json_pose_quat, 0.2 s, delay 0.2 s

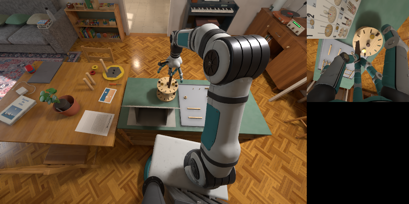R 608 194 353, 0 0 -100, 95 -31 0, 3, tips 0 -9 146, 89 -29 145, 6 8 146, -6 7 146, -89 -29 146. Base. Camera 9 202 935, 50 10 -86, 20 -98 0
{"arm": {"position": [0.608, 0.194, 0.353], "rotation": [0.001, 0.810, 0.586, 0.000], "gripper": 0.003, "thumb": [0.000, -0.009, 0.146], "index": [0.089, -0.029, 0.145], "middle": [0.006, 0.008, 0.146], "ring": [-0.006, 0.007, 0.146], "little": [-0.089, -0.029, 0.146]}, "base": [0.000, 0.000, 0.000]}

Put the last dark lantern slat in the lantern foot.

{"arm": {"position": [0.625, 0.255, 0.349], "rotation": [-0.002, 0.614, 0.790, -0.001], "gripper": 0.000, "thumb": [0.000, 0.003, 0.139], "middle": [0.000, 0.000, 0.140], "ring": [0.002, -0.003, 0.139]}}
